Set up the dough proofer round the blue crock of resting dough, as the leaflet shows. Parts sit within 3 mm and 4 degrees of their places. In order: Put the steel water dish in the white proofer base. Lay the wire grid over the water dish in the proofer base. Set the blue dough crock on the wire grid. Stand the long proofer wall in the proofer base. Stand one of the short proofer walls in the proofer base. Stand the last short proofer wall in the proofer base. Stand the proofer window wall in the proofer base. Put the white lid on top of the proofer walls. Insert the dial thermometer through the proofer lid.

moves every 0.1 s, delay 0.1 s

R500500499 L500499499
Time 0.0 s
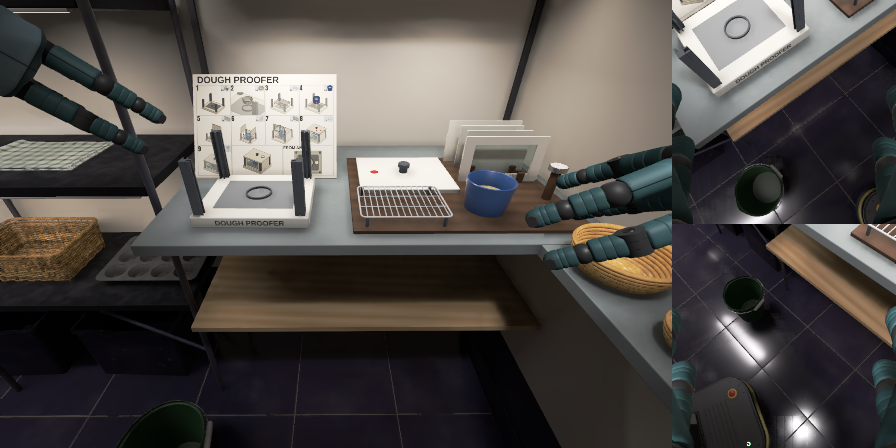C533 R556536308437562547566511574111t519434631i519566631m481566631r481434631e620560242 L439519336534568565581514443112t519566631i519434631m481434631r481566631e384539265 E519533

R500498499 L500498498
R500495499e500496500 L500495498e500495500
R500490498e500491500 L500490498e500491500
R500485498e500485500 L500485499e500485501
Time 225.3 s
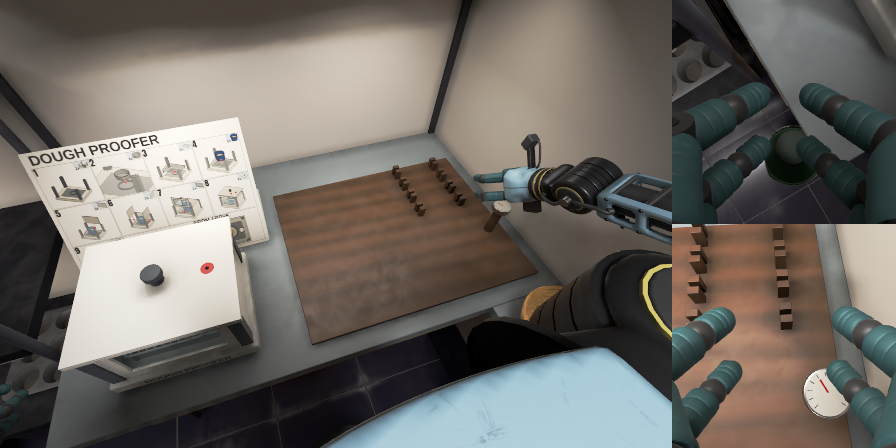C551 R597622372489567573599500515054t518465631i519535631m481535631r481465631e618554263 L371637267509587549597503476016t519516631i519484631m481484631r481516631e388563173 E468552

Re499507495
hold
hold
hold
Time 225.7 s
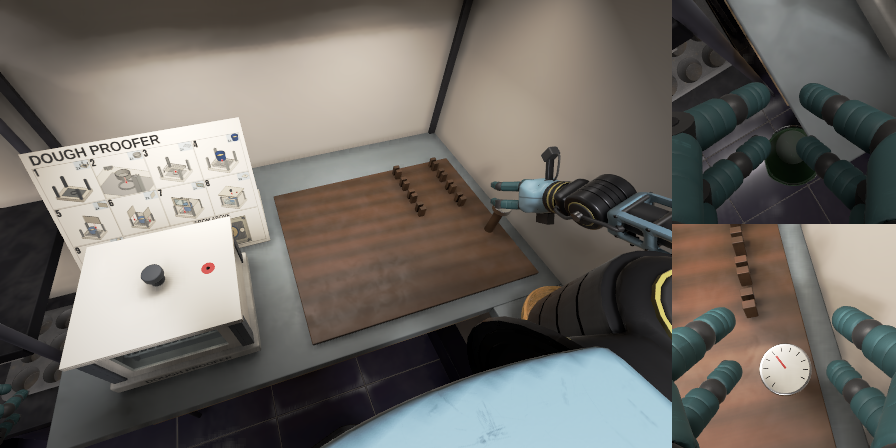C551 R601624370492567574599500510054t518465631i519535631m481535631r481465631e618555261 L371638267509587548597503476016t519516631i519484631m481484631r481516631e389563173 E468552

R501507500
R500514502
R500519503
R499518504
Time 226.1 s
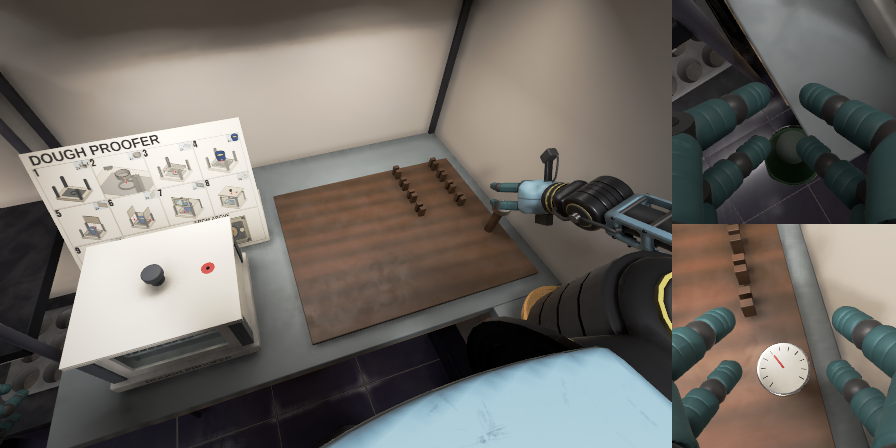C551 R601626371493567574600500510054t518465631i519535631m481535631r481465631e618557262 L371638267509587548597503476016t519516631i519484631m481484631r481516631e389563173 E468552

R500516503
R500512502
R501507501
hold
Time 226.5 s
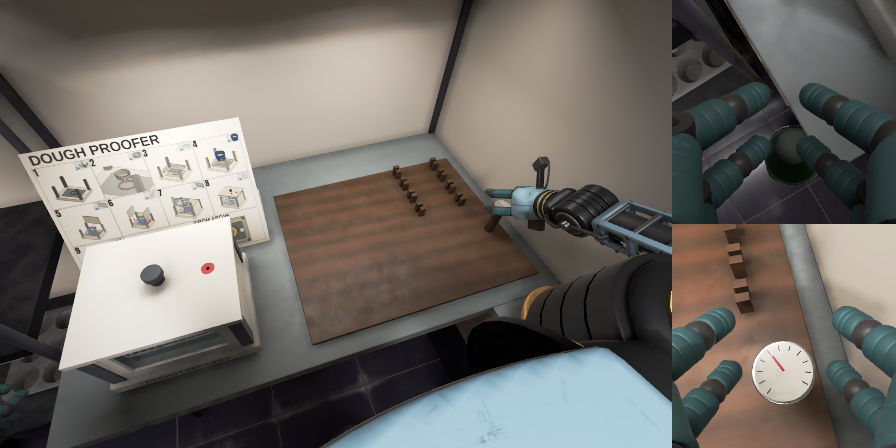C551 R601632372493567574599500510054t518465631i519535631m481535631r481465631e617560265 L371638267509587548597503476016t519516631i519484631m481484631r481516631e389563172 E468552

R500501499
hold
hold
hold
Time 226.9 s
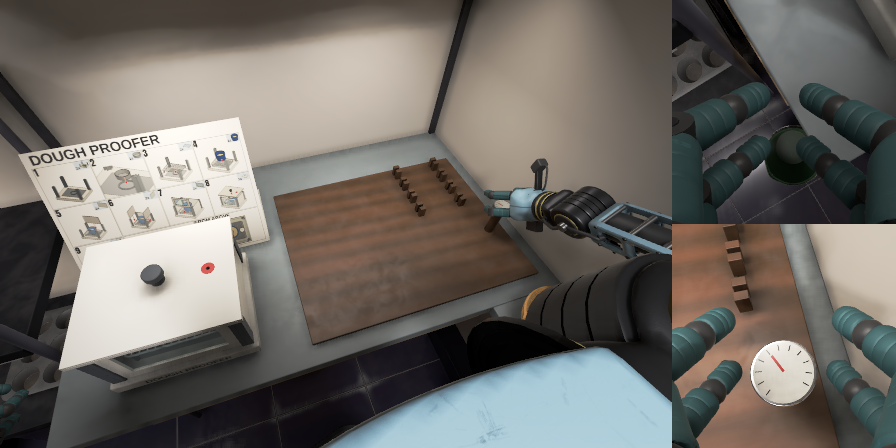C551 R601632372493567574599500510054t518465631i519535631m481535631r481465631e617560265 L371638267509587548597503476016t519516631i519484631m481484631r481516631e389563173 E468552

Rt500511500i500489500m500489500r500511500
Rt500507499i500490499m500490499r500511499
Rt500503500i500496500m500496500r500504500
Rt500504500i500496500m500495500r500504500
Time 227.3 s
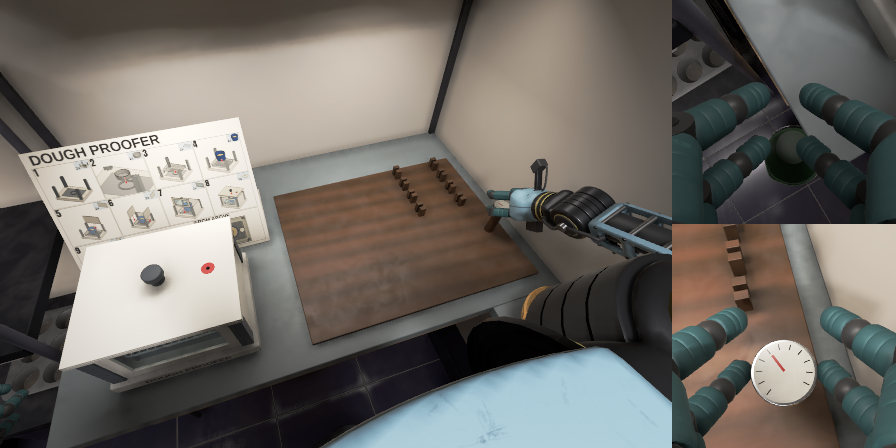C551 R601632372493567574600500510039t518472631i519527631m481528631r481472631e617560265 L371638267509587548597503476016t519516631i519484631m481484631r481516631e389563173 E468552

Rt500509498i500487497m500487497r500514496
Rt500519494i500472490m500472490r500529489
Rt500521492i500468485m500465485r500536484
Rt500494503i500509503m500498501r500502501
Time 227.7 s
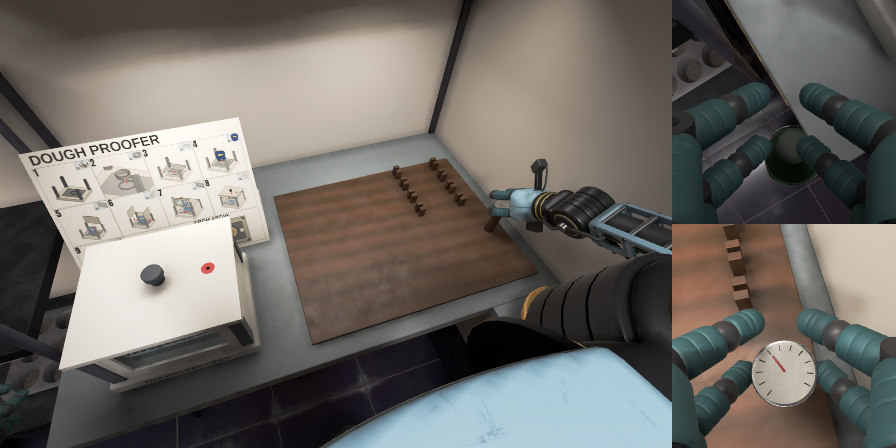C551 R601632372493567574600500510007t518486627i519509626m481526631r481475631e617560265 L371638267509587548597503476016t519516631i519484631m481484631r481516631e389563173 E468552

R500493499m500498501
R500482499m500497500
R500472499m500495500r500504500
R500467499t500499500r500505499
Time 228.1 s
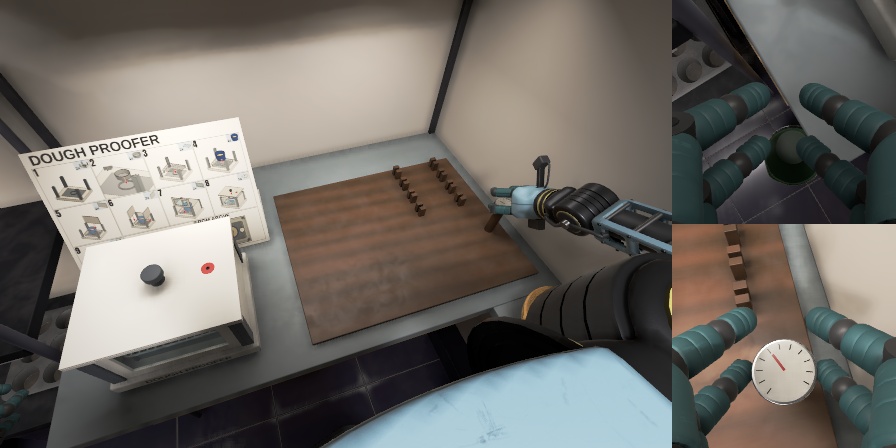C551 R601628372493567574600500510030t518476632i519522631m481527632r481473632e618558264 L371638267509587548597503476016t519516631i519484631m481484631r481516631e389563172 E468552

R500465499m500494499
R500465499r500506498
R493469500500500500500m500493498r500507498
R480476501
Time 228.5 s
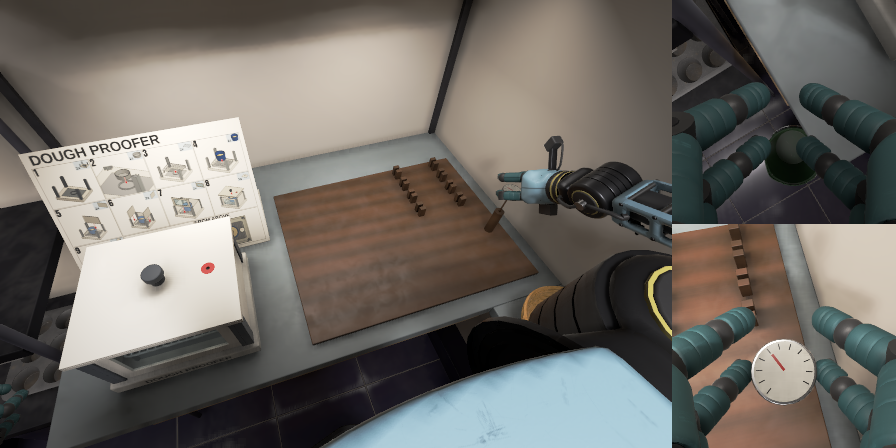C551 R601618372493567574600500510031t518476631i519524631m481527632r481473632e619553262 L371638267509587548597503476016t519516631i519484631m481484631r481516631e389563173 E468552

R464483501m500492498r500507498e499511502
R450487501r500508498e498518508
R440488501e498518514
R435488500m500491498r500509498e497514523
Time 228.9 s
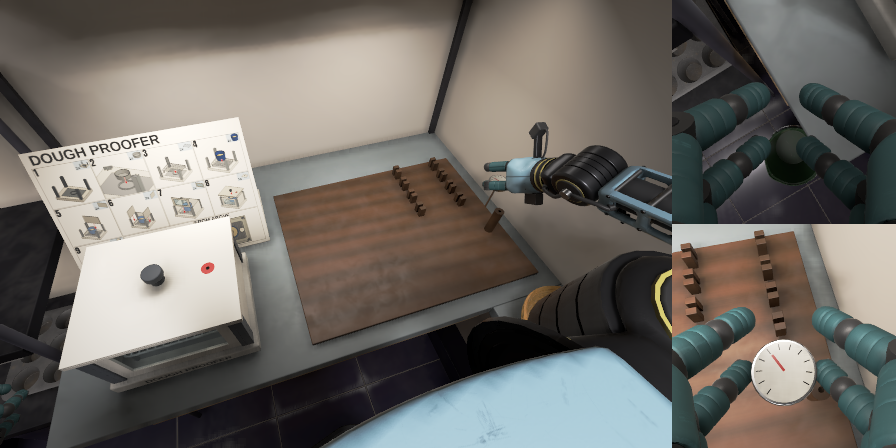C551 R588612373493567574600500510031t518476631i519524631m481526632r481473631e618554263 L371638267509587548597503476016t519516631i519484631m481484631r481516631e389563173 E468552

R433488498e496510530
R432488496m500490498r500510498e495505536
R432488494m500490497e492502542
R432487492r500511497e490494548
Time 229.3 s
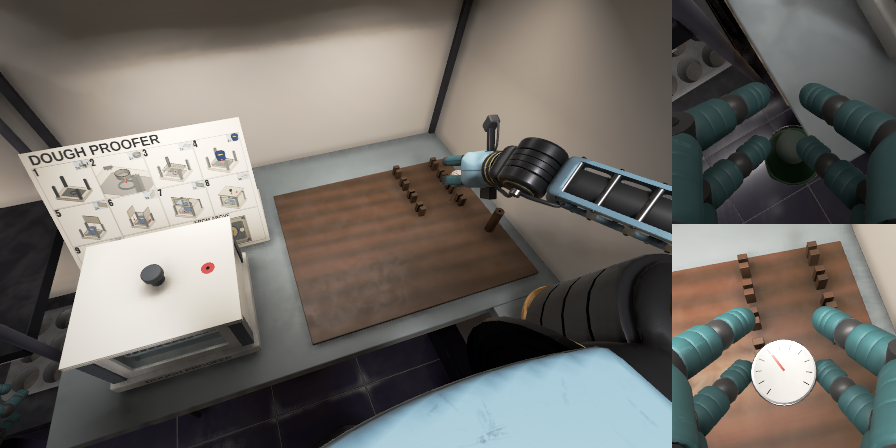C551 R566608372493567574600499510031t518476631i519524631m481526632r481473631e617558272 L371638267509587548597503476016t519516631i519484631m481484631r481516631e389563173 E468552

R432487491m500489497e485484556
R433488488r500512497
R433489486m500488497r500512497
R433489484500500501500
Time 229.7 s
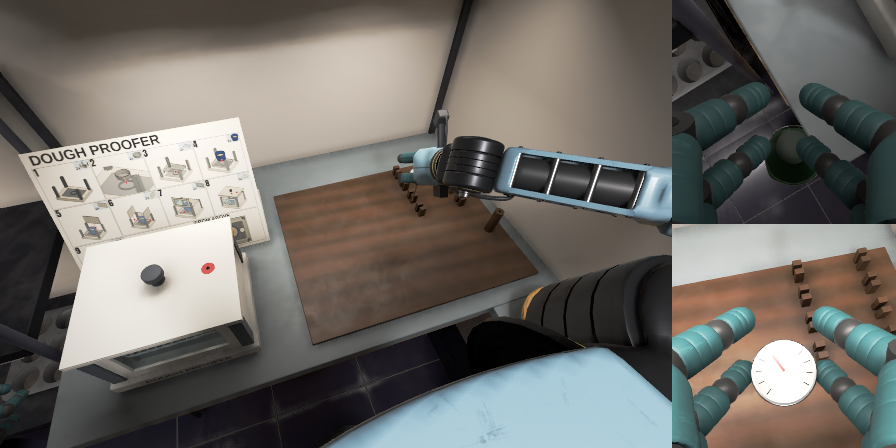C551 R540604369493567574600499510031t518476631i519524631m481526631r481474631e611553294 L371638267509587548597503476016t519516631i519484631m481484631r481516631e389563172 E468552

R433488482r500513497
R433488480m500487497
R434488478r500514497
R435489476500500500500
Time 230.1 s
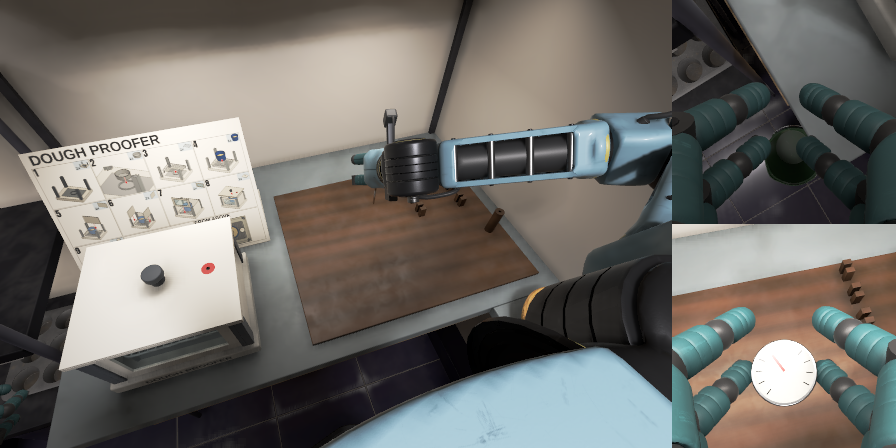C551 R520601364493567574600500509031t518476631i519524631m481526631r481474631e600547310 L371638267509587548597503476016t519516631i519484631m481484631r481516631e389563172 E468552

R436488474m500486496r500515496
R436488472
R437488470m500485496e426483526
R438488468r500516496
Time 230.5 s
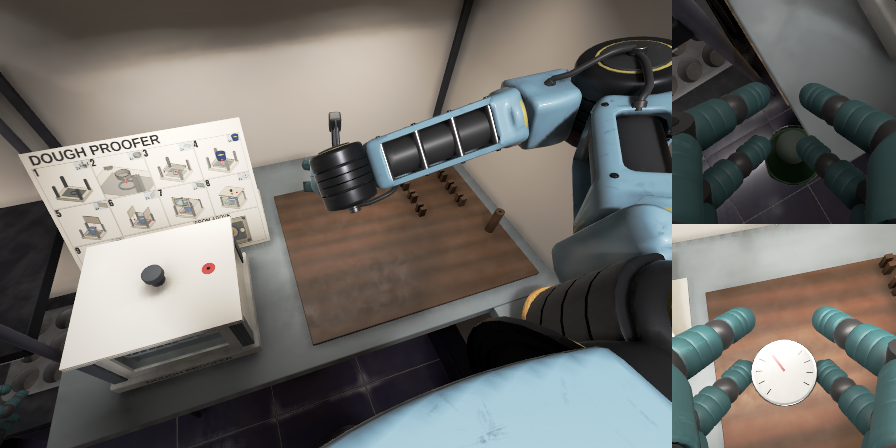C551 R498597355494567574600500509031t518476631i519524631m481526631r481474631e578541325 L371638267509587548597503476016t519516631i519484631m481484631r481516631e389563172 E468552

R440488467m500484496
R441488465r500516495
R442489463r500517495
R443489462m500483496
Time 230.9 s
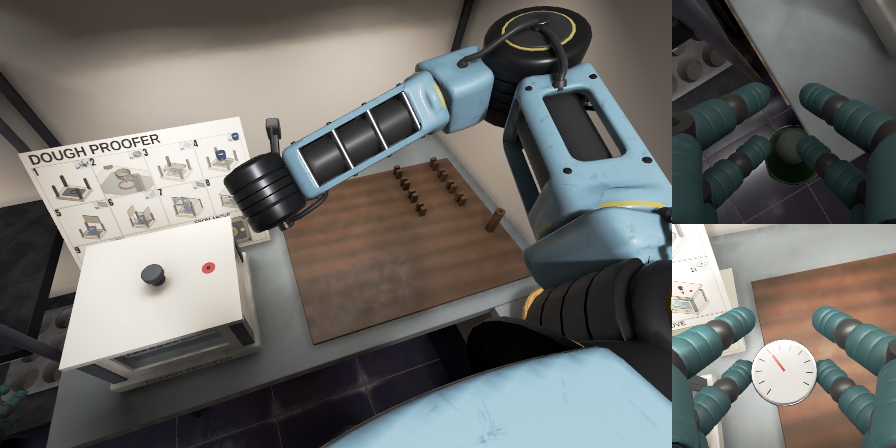C551 R478593345494567574600500509031t518476631i519524631m481526631r481474631e553536330 L372638267509587548597503476016t519516631i519484631m481484631r481516631e389562172 E468552

R444489460500500501500m500483495
R445489459r500518495
R448491458m500482495e438494477
R452493460e443488472
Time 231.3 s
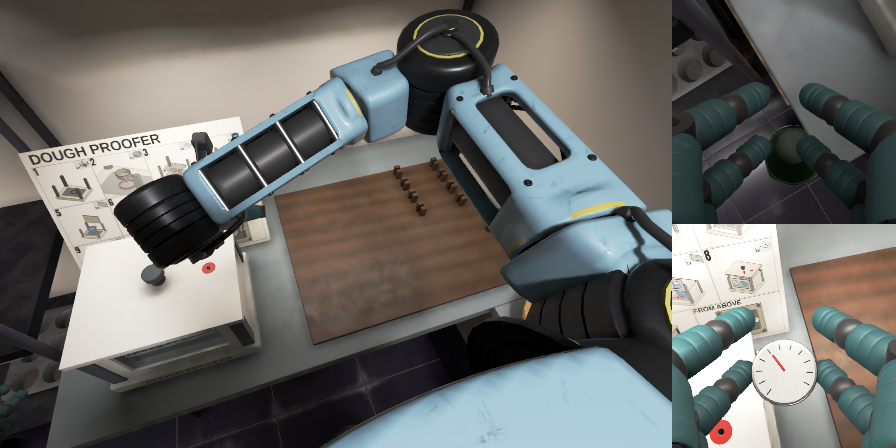C551 R458589332494566574600500508031t518476631i519524631m481526631r481474631e530536327 L372638267509587548597503476016t519516631i519484631m481484631r481516631e390562172 E468552

R462499467m500481495
R475509477r500519494
R488513488m500481494
R497510495
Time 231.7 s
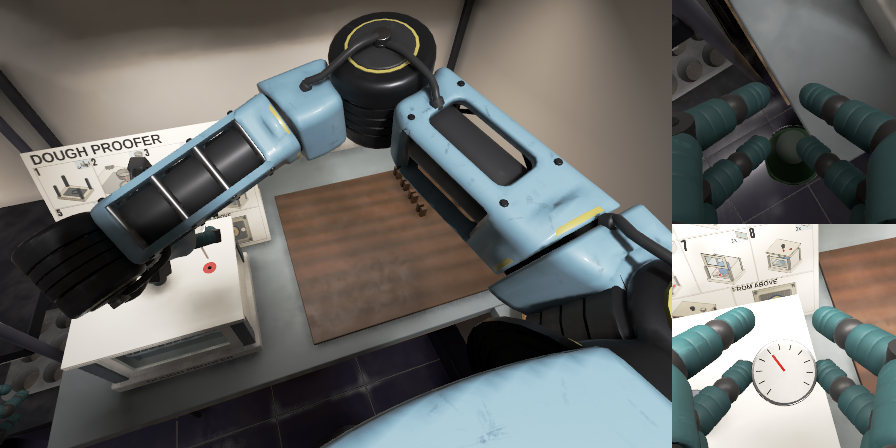C551 R446590321494566575600500508031t518476631i519524631m481526631r481474631e514534319 L372638267509587548597503476016t519516631i519484631m481484631r481516631e390563173 E468552

R501505499m500480494r500520494
hold
hold
Rm500479494r500521494
